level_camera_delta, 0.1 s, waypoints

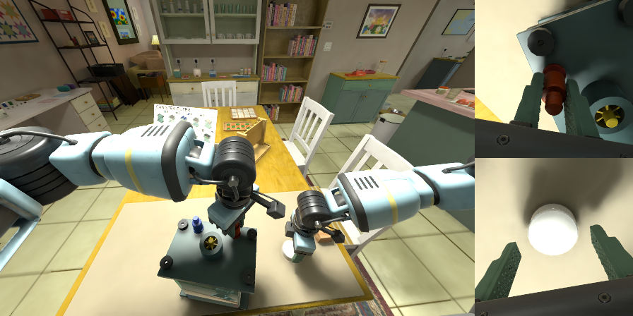R 188 554 230, 0 100 0, -17 0 -99, 75. L -5 379 200, 0 100 0, -64 0 -77, 22. Base. Camera 619, 0 62 78, 100 0 0

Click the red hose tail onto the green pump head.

R501500500500501500500 L500512500500500499478
